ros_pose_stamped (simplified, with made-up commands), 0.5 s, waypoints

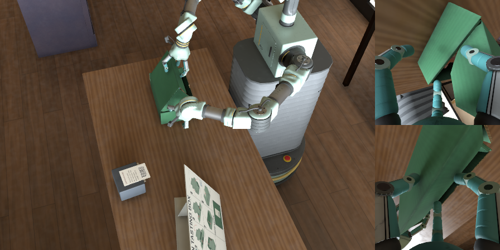R 549 -20 197, 20 -1 -98, -98 3 -20, 67, tips 0 -42 147, 36 20 147, -36 20 147. L 571 164 94, -2 -56 -83, 85 -45 28, 90, tips 0 52 146, 46 -26 146, -46 -27 147. Base. Camera 906 1322 1586, -18 -58 -80, -96 29 1
right_pose: {position: {x: 0.5487, y: -0.0198, z: 0.1968}, orientation: {x: -0.693, y: 0.714, z: -0.076, w: 0.069}}
right_gripper: {position: 0.0667}
right_thumb: {thumb_x: 0.0000, thumb_y: -0.0421, thumb_z: 0.1468}
right_index: {index_x: 0.0356, index_y: 0.0198, index_z: 0.1467}
right_middle: {middle_x: -0.0357, middle_y: 0.0205, middle_z: 0.1469}
left_pose: {position: {x: 0.5712, y: 0.1642, z: 0.0944}, orientation: {x: 0.837, y: 0.462, z: -0.151, w: 0.252}}
left_gripper: {position: 0.0896}
left_thumb: {thumb_x: 0.0000, thumb_y: 0.0524, thumb_z: 0.1464}
left_index: {index_x: 0.0456, index_y: -0.0260, index_z: 0.1463}
left_middle: {middle_x: -0.0463, middle_y: -0.0266, middle_z: 0.1469}
base: {forward: 0.0000, left: 0.0000, turn_left: 0.000}

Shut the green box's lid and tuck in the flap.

right_pose: {position: {x: 0.5449, y: -0.0204, z: 0.1926}, orientation: {x: -0.688, y: 0.716, z: -0.084, w: 0.078}}
right_gripper: {position: 0.0650}
right_thumb: {thumb_x: 0.0000, thumb_y: -0.0381, thumb_z: 0.1457}
right_index: {index_x: 0.0368, index_y: 0.0175, index_z: 0.1468}
right_middle: {middle_x: -0.0358, middle_y: 0.0212, middle_z: 0.1464}
left_pose: {position: {x: 0.5707, y: 0.1602, z: 0.0738}, orientation: {x: 0.837, y: 0.462, z: -0.150, w: 0.252}}
left_gripper: {position: 0.0901}
left_thumb: {thumb_x: 0.0000, thumb_y: 0.0527, thumb_z: 0.1465}
left_index: {index_x: 0.0459, index_y: -0.0261, index_z: 0.1463}
left_middle: {middle_x: -0.0461, middle_y: -0.0265, middle_z: 0.1469}
base: {forward: 0.0000, left: 0.0002, turn_left: 0.001}
